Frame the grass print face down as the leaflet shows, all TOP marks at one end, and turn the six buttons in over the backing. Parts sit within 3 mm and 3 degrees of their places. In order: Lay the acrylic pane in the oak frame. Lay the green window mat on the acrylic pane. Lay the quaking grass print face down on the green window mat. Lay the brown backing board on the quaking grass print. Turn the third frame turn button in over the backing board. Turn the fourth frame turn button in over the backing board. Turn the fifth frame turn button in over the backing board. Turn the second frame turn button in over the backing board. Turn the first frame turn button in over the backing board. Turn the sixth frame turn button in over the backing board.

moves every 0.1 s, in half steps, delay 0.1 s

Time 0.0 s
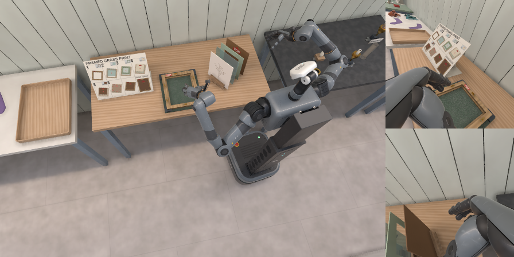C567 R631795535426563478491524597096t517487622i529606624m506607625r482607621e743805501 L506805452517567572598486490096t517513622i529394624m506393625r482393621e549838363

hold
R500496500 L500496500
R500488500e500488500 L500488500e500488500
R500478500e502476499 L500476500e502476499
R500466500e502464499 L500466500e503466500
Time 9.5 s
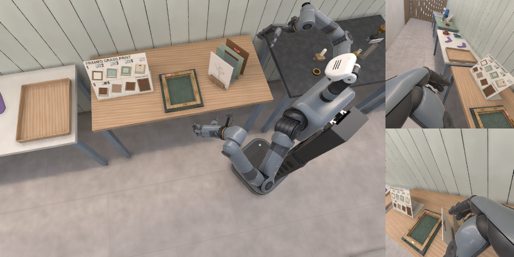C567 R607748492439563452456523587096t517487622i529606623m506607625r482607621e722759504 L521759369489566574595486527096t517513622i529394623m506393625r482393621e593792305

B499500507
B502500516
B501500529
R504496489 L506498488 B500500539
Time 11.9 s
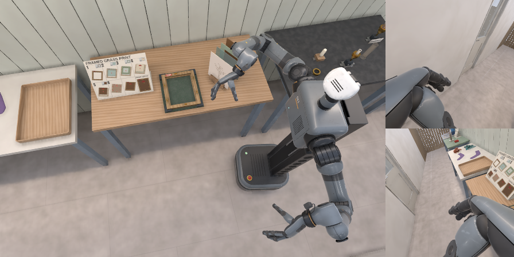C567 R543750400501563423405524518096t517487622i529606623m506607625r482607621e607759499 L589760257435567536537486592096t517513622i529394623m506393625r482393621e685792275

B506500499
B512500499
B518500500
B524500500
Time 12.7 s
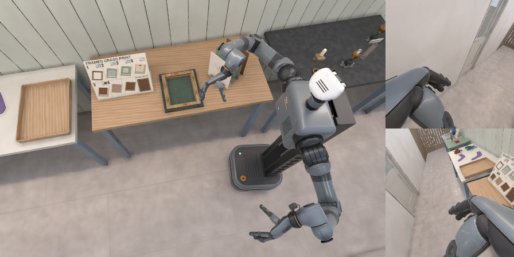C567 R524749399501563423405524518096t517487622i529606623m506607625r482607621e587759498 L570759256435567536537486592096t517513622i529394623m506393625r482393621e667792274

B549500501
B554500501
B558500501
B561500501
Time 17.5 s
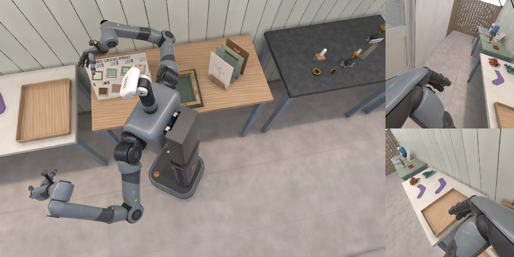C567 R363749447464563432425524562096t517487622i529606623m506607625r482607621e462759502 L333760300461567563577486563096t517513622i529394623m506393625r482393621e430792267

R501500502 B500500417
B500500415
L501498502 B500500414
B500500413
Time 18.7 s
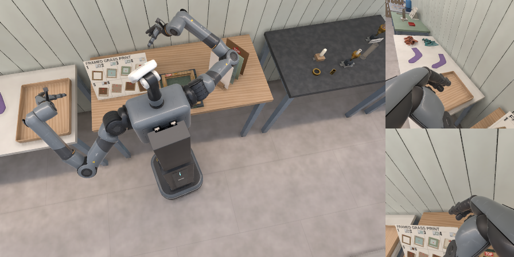C567 R447750498426563477491524597096t517487622i529606623m506607625r482607621e559759463 L322760415517567572598486490096t517513622i529394623m506393625r482393621e365792326

B500500426
B500500430
B500500434
L499500498 B500500439
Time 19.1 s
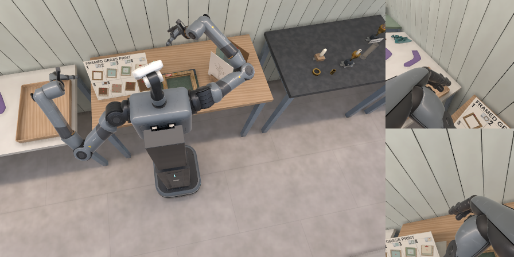C567 R474750499423563494512524596096t517487622i529606623m506607625r482607621e576759442 L334760445532567567594486469096t517513622i529394623m506393625r482393621e358792348

R499500498 B500500443
B500500448
B500500452
B500500458
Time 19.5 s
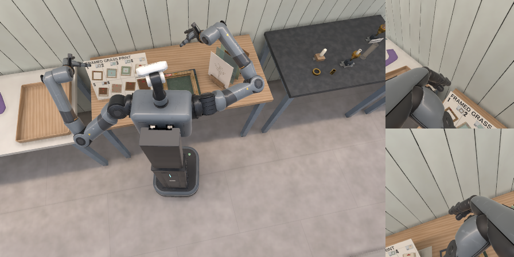C567 R492750496423563505526524594096t517487622i529606623m506607625r482607621e584759427 L346760462541567562589486456096t517513622i529394623m506393625r482393621e355792362

R498500501 L499500498 B500500464
B500500470
R497500500 B500500476
B500500481
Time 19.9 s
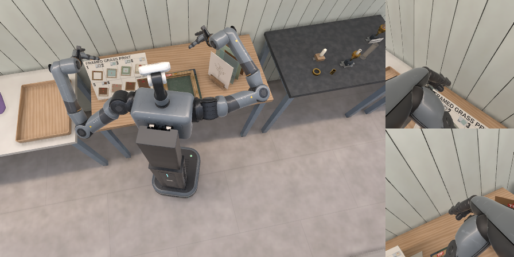C567 R506750493424563514536524590096t517487622i529606623m506607625r482607621e590759411 L357760475548567557583486447096t517513622i529394623m506393625r482393621e355792376

L499500498 B500500488
B500500494
R498500501 L499500498
hold
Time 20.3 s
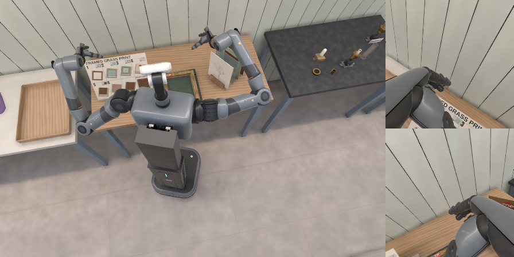C567 R509750491424563515538524589096t517487622i529606623m506607625r482607621e591759409 L359760478549567556582486445096t517513622i529394623m506393625r482393621e355792379

hold
hold
hold
R519510498502504499500t500503501i500497501m500497500r500497500
R538522496504510499500t500508502i499492501m500491500r501491500
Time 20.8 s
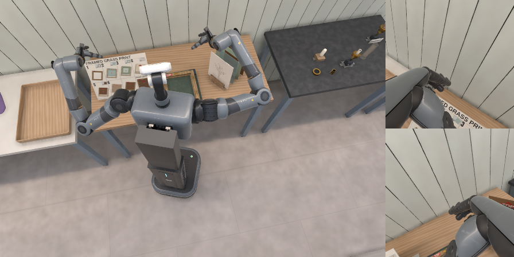C567 R509750492424563515538524589096t517487622i529606623m506607625r482607621e591759409 L359760478549567556582486445096t517513622i529394623m506393625r482393621e356792379

R559538492506514498500t500511502i499489501m500488500r501488500
R575552490506516498500t500511501i499488500m500488500r501489500
R586560487508516497500t500511500i499489500m500488500r501488500e514524401
R589564487508516497500t500510500i499488500m500488500r501488500e506536402
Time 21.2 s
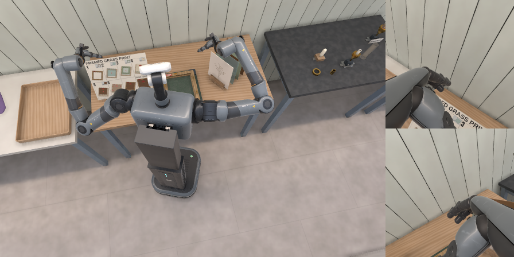C567 R523759490427563526548520585077t517499624i528592625m506594625r483594621e595763389 L359760477549567556582486445096t517513622i529394623m506393625r482393621e355792379

R590564489506516495500t500510500i499488500m500488500r501488500e498544408
R590564489506516495500t500511500i499489500m500488500r501488500
R590564489508514497500t500509500i499489500m500488500r501488500
R590566489509514498500t500509500i500495500m500495500r500495500
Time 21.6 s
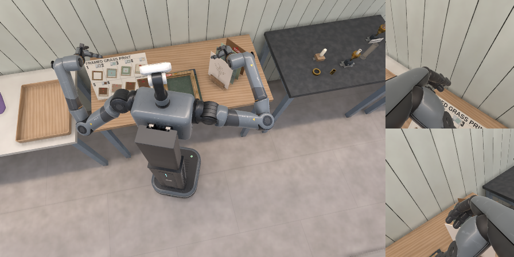C567 R540771488432564537557514581054t517510624i527580625m506581625r484581621e594770375 L359760477549567556582486445096t517513622i529394623m506393625r482393621e355792379

R588568490509514498500t500508500i500495500m500495500r500496500
R587570491508512497500t500506499i500495499m500497499r500498500
R583572496509510498500t500500499i500498500m500498500
R581576501507508500500t500502500i500499500
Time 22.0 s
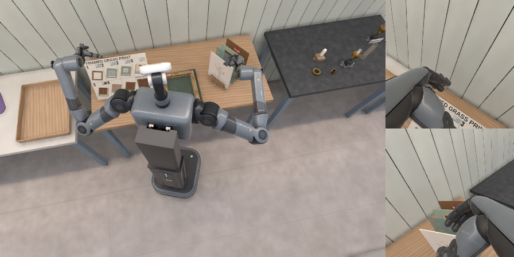C567 R560785486438562547565508576036t517520624i526572625m506573624r485573621e588780360 L359760477549567556582486445096t517513622i529394624m506393625r482393621e355792379

R578580503507506500500t500512498i500494499m500497500e470544480
R573584507508504501500t500501500i500501500m500499500e470548493
R568588513507502502500t500499500i500502500e469550506
R562590518505502504500m500501500e469552522
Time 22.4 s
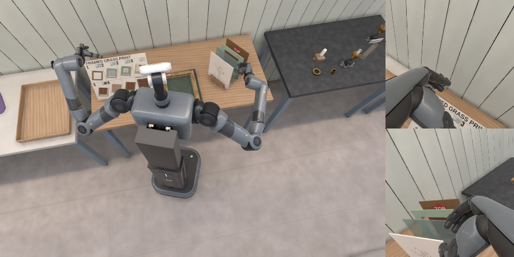C567 R577802486440559554568503573026t517527623i525568624m506571624r485572621e581789355 L359760477549567556582486445096t517513622i529394623m506393625r482393621e355792379

R553590523505500504500m500501500e467554533
R541586524504498502500e468552540
R523566523503498500500e474538535
R506546518503500500500
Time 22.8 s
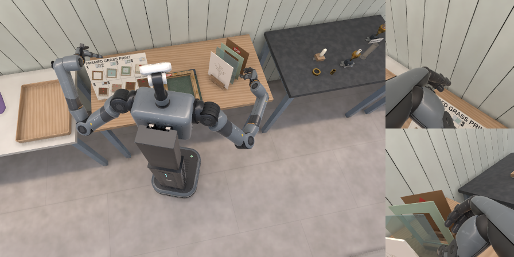C567 R589821491438555556568502573034t517522623i526572624m506572624r485572621e574801362 L359760477549567556582486445096t517513622i529394623m506393625r482393621e355792379

R500522510
hold
R500498500
hold
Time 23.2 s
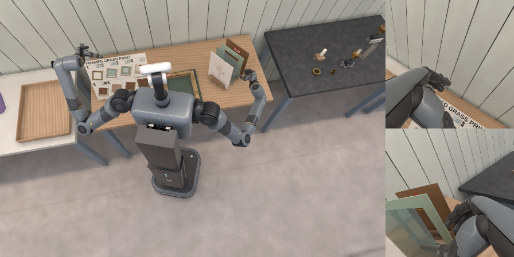C567 R590827493438554556568501574034t517522623i526572624m506572624r485572621e572804366 L359760478549567556582486445096t517513622i529394623m506393625r482393621e356792379

hold
hold
R502500499
hold
R502500499
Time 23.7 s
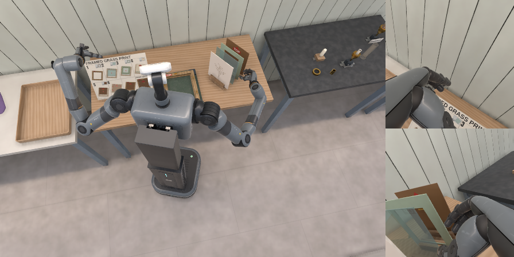C567 R590827493438554556568501573034t517522623i526572624m506572624r485572621e572804366 L359760478549567556582486445096t517513622i529394623m506393625r482393621e356792379

hold
hold
R489510511t500502500i500498500m500497500r500497500
R477520523t500505500i500496500m500495500r500495500
R472526532r500495500
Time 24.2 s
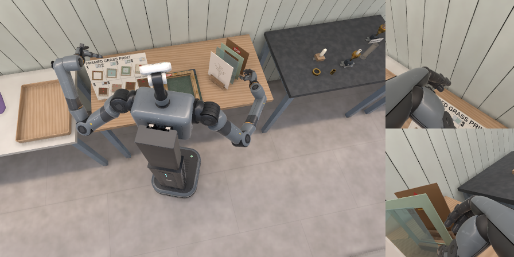C567 R589828494438554556568501573033t517522623i526572624m506571624r485572621e572805366 L359760477549567556582486445096t517513622i529394623m506393625r482393621e356792379

R470528536502498499500t500504500i500496500m500495500r500495500
R470530536t500503500i500496500m500495500r500495500
R468530534t500503500i500496500m500495500r500495500
R469530532500500497500t500503500i500496500m500495500r500494500
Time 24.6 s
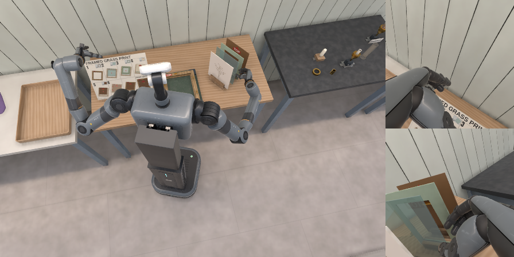C567 R583834502438554556567501574022t517527623i525567624m506565625r486565621e569808373 L359760478549567556582486445096t517513622i529394623m506393625r482393621e356792379

R469528532t500504500i500496500m500495500r501494500
R471526528t500504500i500496500m500495500r501494500
R474520522500500500500t500504500i500496500m500495500r501494500
R486512511t500504500i500496500m500495500r501494500
